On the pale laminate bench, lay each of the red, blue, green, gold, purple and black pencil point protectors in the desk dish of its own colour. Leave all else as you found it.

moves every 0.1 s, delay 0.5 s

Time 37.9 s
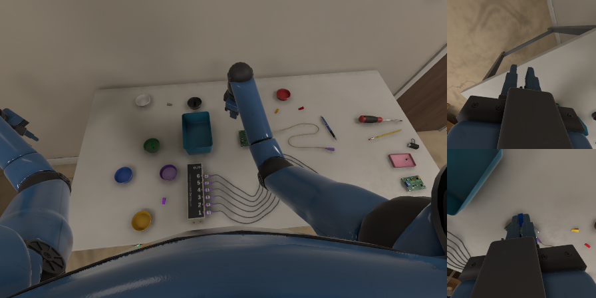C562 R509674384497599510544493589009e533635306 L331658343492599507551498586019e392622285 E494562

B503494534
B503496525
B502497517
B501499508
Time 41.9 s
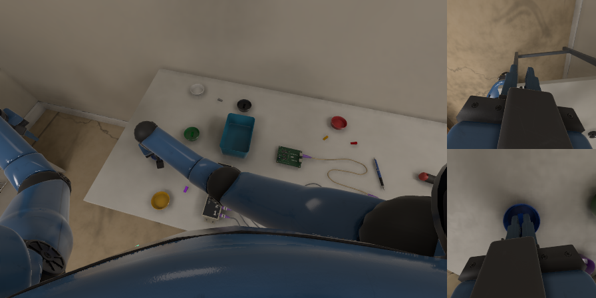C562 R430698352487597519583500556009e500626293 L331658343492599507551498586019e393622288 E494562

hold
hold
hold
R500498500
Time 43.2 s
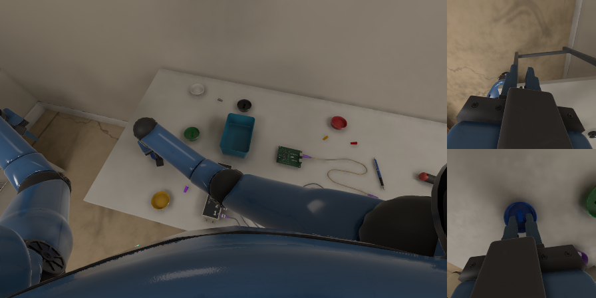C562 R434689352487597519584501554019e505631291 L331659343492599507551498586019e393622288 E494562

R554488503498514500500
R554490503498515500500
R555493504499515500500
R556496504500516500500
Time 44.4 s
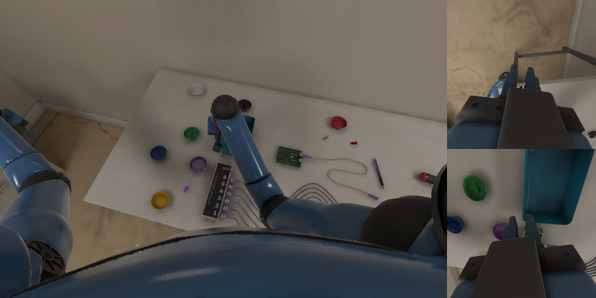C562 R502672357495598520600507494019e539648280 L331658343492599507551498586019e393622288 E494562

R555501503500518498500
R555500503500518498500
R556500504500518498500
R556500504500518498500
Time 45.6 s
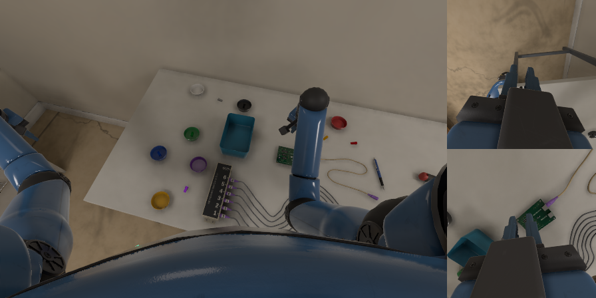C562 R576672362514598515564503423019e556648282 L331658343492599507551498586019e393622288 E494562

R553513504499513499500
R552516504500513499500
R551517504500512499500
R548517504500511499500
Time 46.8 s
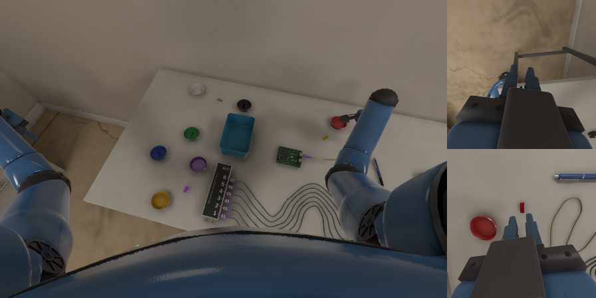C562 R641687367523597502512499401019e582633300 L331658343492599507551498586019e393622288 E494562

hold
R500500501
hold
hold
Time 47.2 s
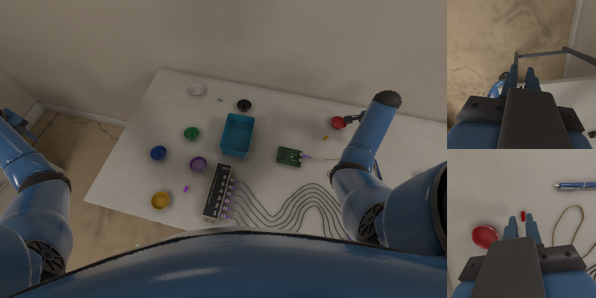C562 R643688367523597503510500401019e583633300 L331658343492599507551498586019e393622288 E494562

hold
R500511498500500500514
R500522497
R500523498
R500517500
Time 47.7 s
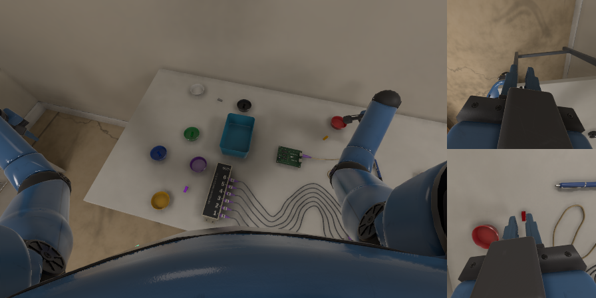C562 R643688367523597503511500401019e583633300 L331658343492599507551498586019e393622288 E494562

R500512500
R500507500
R500503500
hold
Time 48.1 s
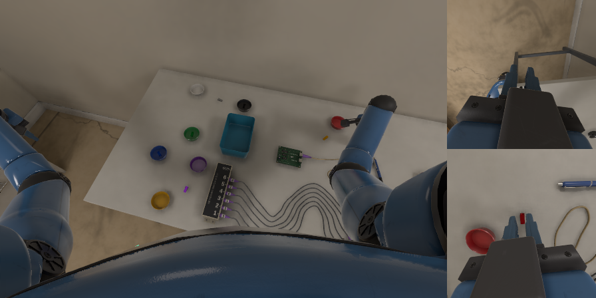C562 R643696366523597502510500401031e583633300 L331658343492599507551498586019e393622288 E494562

hold
R500500500500500500467
hold
hold
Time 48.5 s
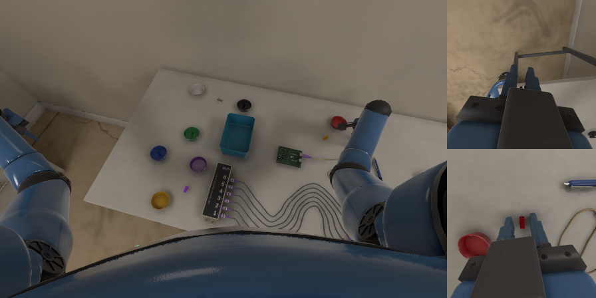C562 R643699366523597502511500401033e583633300 L331658343492599507551498586019e393622288 E494562

hold
hold
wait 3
R500498499
R500492499
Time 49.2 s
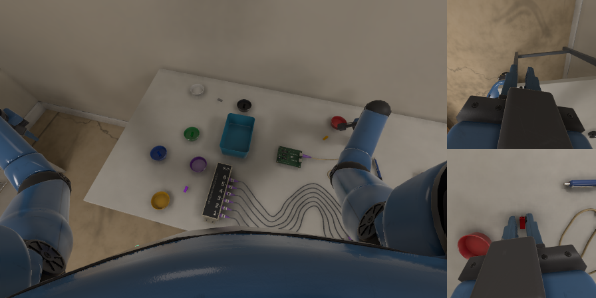C562 R643700366523597502511500401010e583633300 L331658343492599507551498586019e393622288 E494562

R500484501500499500500
R498477505500495500500
R495474511501491499500
R491479519501487499500
R487486526501484499500
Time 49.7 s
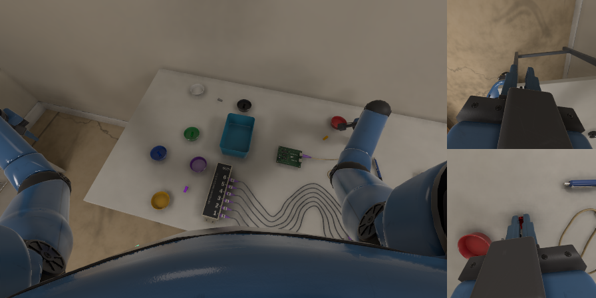C562 R643699366523597502511500401009e583633300 L331658343492599507551498586019e393622288 E494562

R486493529501484498500
R486497529501485497500
R487499529501485497500
R487501528501486498500
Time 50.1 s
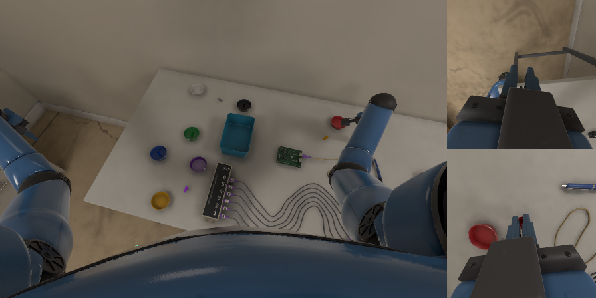C562 R641689370524597506520501402009e582633301 L331658343492599507551498586019e393622288 E494562

R488501524501489498500
R491500519501493498500
R495500511
R498500503500499500500
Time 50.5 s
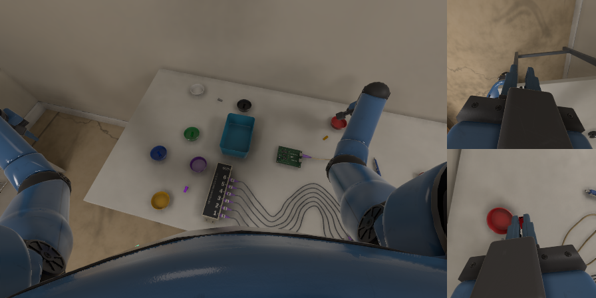C562 R635686382525596513543501410009e580630306 L331658343492599507551498586019e393622288 E494562

hold
hold
hold
hold
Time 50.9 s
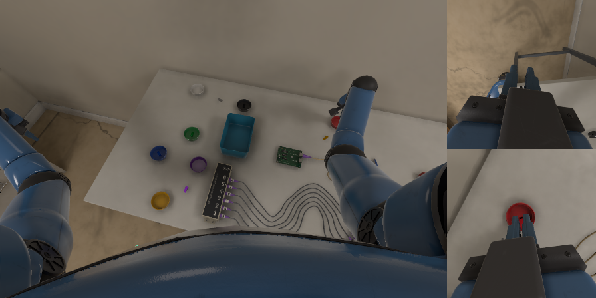C562 R630687392526595517556500417009e579626311 L331658343492599507551498586019e393622288 E494562

R501511498
R501522497
R501523498
R501518499
R500512500
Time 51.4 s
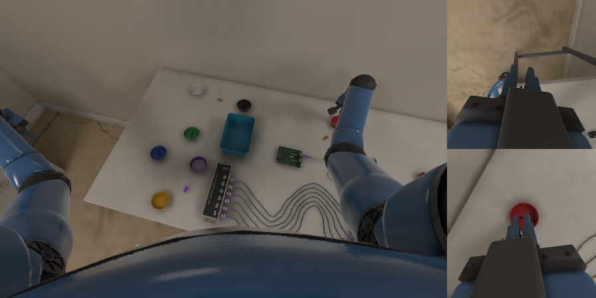C562 R630687393525595517556500417009e579626311 L331658343492599507551498586019e393622288 E494562

R500507500
hold
hold
hold
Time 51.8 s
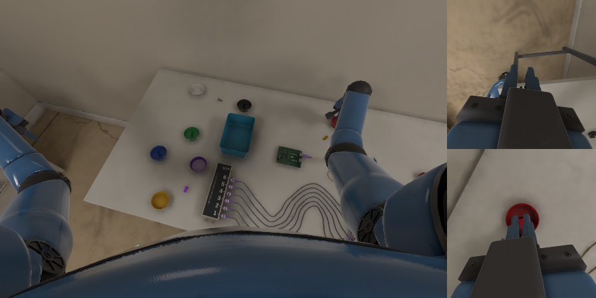C562 R630695392525595517556500417009e580625312 L331658343492599507551498586019e393622288 E494562

hold
hold
R500500500500500500510
hold
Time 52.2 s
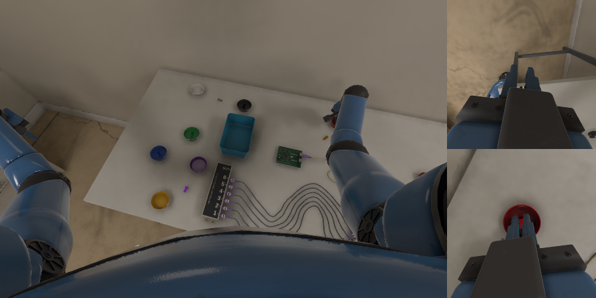C562 R631698392526595517556500417009e580625312 L331658343492599507551498586019e393622288 E494562

hold
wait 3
R500498499
R500489499
R499480499500500501500
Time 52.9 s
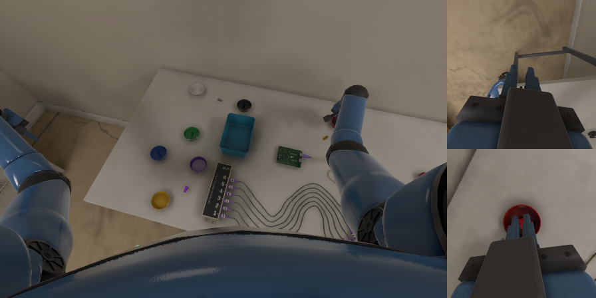C562 R631698392526595517556500417019e580625312 L331658343492599507551498586019e393622288 E494562

R494475494497500504500
R488476488494500508500
R481485480492499512500
R475495474491499514500
R473502473490500514500
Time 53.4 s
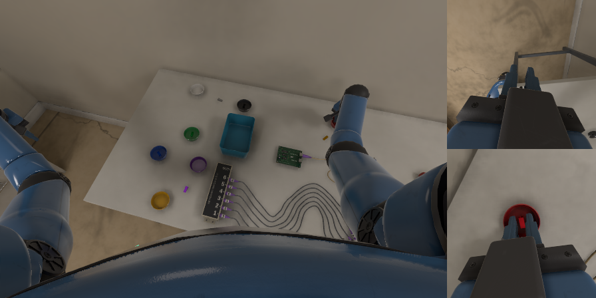C562 R630695392525595517556500417019e580626311 L331658343492599507551498586019e393622288 E494562

R475504475491500512500
R478505478493499510500
R482505483495499507500
R490503490497500504500
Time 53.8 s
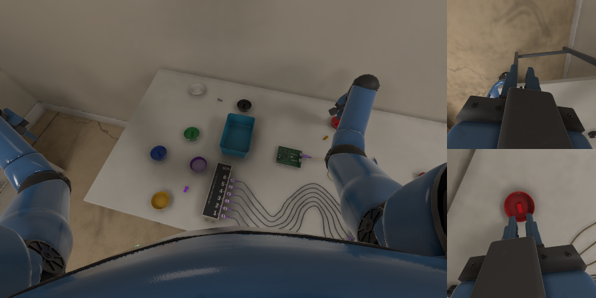C562 R624687385512599509557500418019e580628309 L331658343492599507551498586019e393622288 E494562

hold
hold
hold
R501512499500500500511
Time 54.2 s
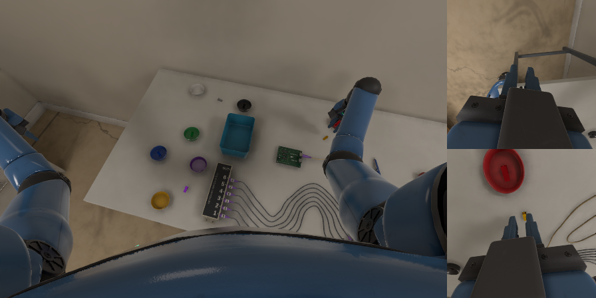C562 R614688375496600497558500418019e578631306 L331658343492599507551498586019e393622288 E494562

R501523499
R500523499
R500517500
R500512499
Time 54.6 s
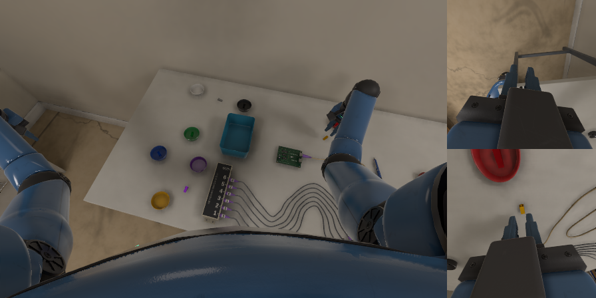C562 R612689373493600496558500418019e578631305 L331658343492599507551498586019e393622288 E494562

R500507499
R500503500
R500501500
hold
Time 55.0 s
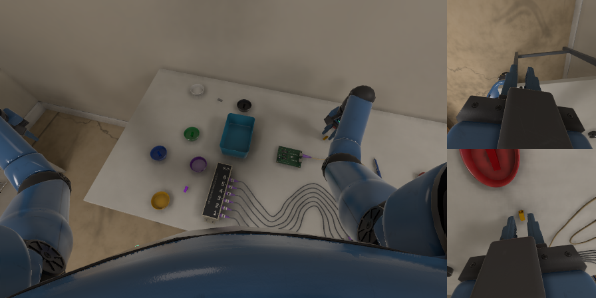C562 R612697373493600495558500418030e578631306 L331658343492599507551498586019e393622288 E494562

hold
R500500500500500500470
hold
R500499500
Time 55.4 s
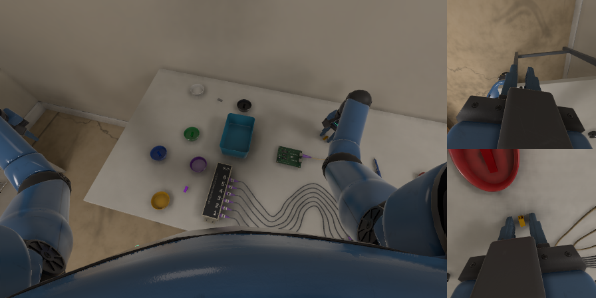C562 R612700373493600496558500418030e579631306 L331658343492599507551498586019e393622288 E494562

hold
hold
hold
R500499499
R500492499
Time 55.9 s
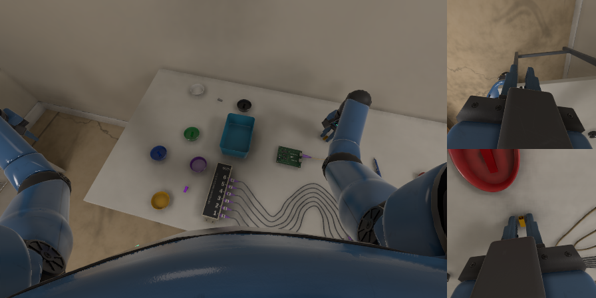C562 R612700373493600496558500418010e579631306 L331658343492599507551498586019e393622288 E494562

R499484499
R489478496501499500500
R477476491501498499500
R465479485502498499500
R457483482504497499500
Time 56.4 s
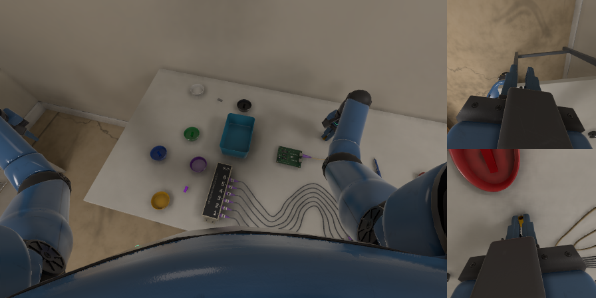C562 R612700373493600496558500418009e578631306 L331658343492599507551498586019e393622288 E494562

R453487480505497499500
R452490480505497499500
R452492480505496500500
R451493480504496500500
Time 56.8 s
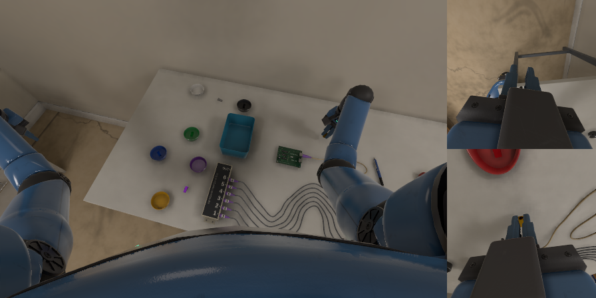C562 R605690370495600497559501419009e572638298 L331658343492599507551498586019e393622288 E494562

R450495479503496501500
R450496480502495502500
R450497480501495503500
R449499479500495503500
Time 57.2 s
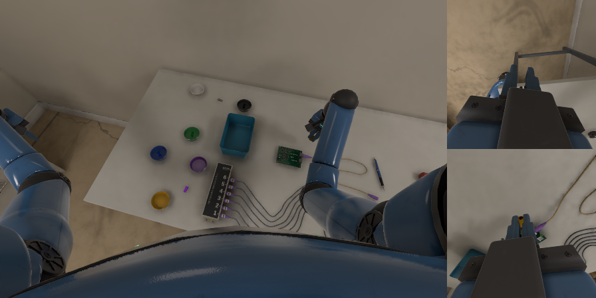C562 R585684362497600505563506422009e560647284 L331658343492599507551498586019e393622288 E494562

R449500479500495503500
R450500479500495504500
R449500479499495505500
R449500480498495504500
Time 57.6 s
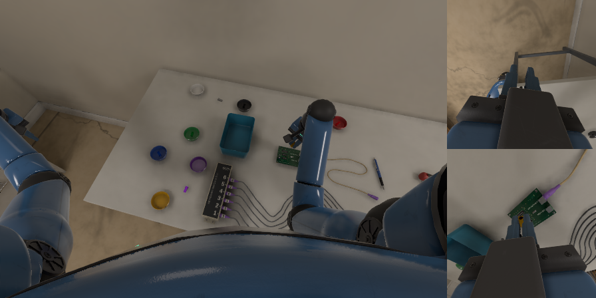C562 R563682353495599510568510427009e553650271 L331658343492599507551498586019e393622288 E494562

R449500480498495504500
R449500479498494505500
R449500479497494505500
R449500479497495504500
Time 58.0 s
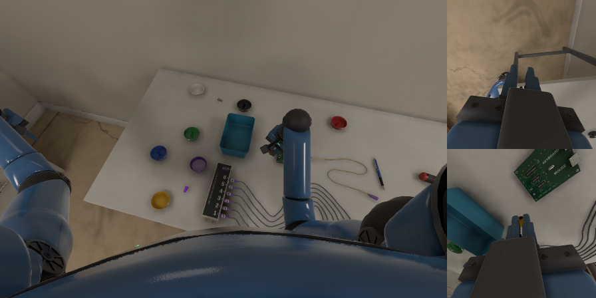C562 R541682343490599509573513433009e550652263 L331658343492599507551498586019e393622288 E494562

R448500479497495503500
R448500480496495503500
R449500480495495503500
R449501480495495503500
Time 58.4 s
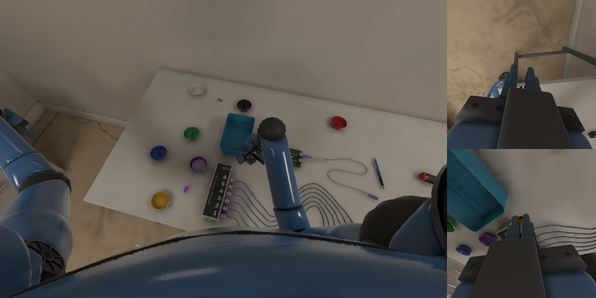C562 R518682334484599505577516438009e549652260 L331658343492599507551498586019e393622288 E494562

R449502479496495502500
R449502479496495501500
R450503480495495499500
R450504480495495498500
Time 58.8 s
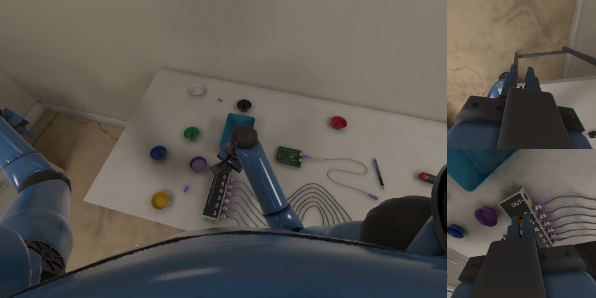C562 R496682325480598498581515443009e546651263 L331658343492599507551498586019e393622288 E494562

R450505480495496497500
R451505480495496497500
R454505481496496497500
R458505483497497497500
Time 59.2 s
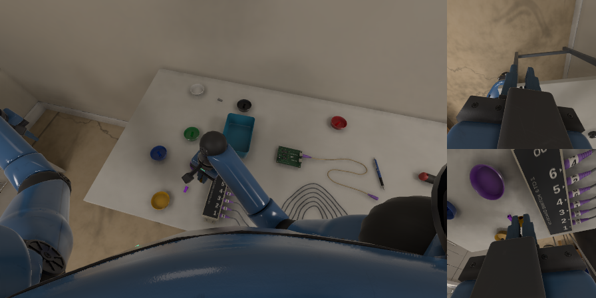C562 R474683316480598491585513449009e537650268 L331658343492599507551498586019e393622288 E494562

R466504487498498498500
R475503490498499499500
R487502495
R496500498
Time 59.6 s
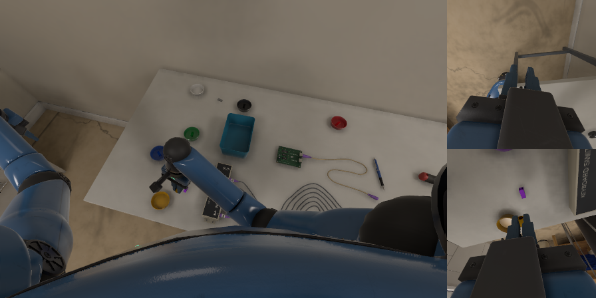C562 R453685307486597482589504454009e523645273 L331658343492599507551498586019e393622288 E494562

hold
hold
hold
hold
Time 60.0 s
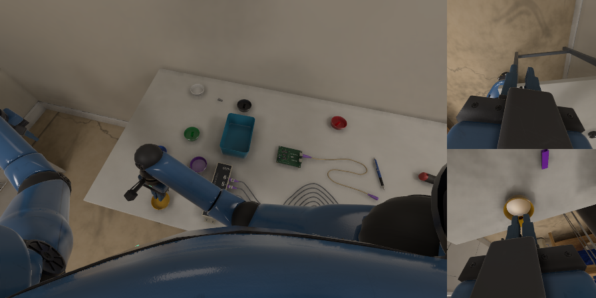C562 R439687302490597479590500456009e514641275 L331659343492599507551498586019e393622288 E494562

hold
hold
hold
R500511499
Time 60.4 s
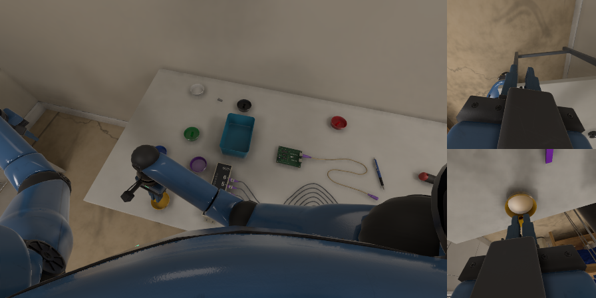C562 R439687301490597479590500456009e514641275 L331658343492599507551498586019e393622288 E494562

R500523499
R500524499
R500518500
R501512500
R501507500
R500503500
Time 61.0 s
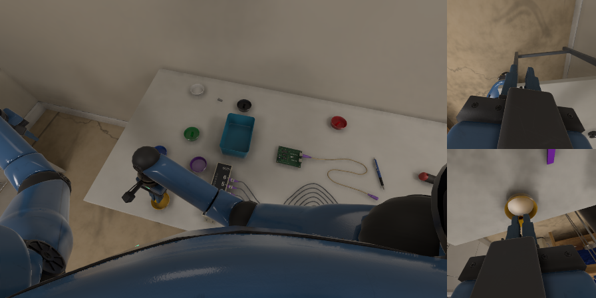C562 R439692301490597478590500457009e514642275 L331658343492599507551498586019e393622288 E494562

hold
hold
hold
R500500500500499500510
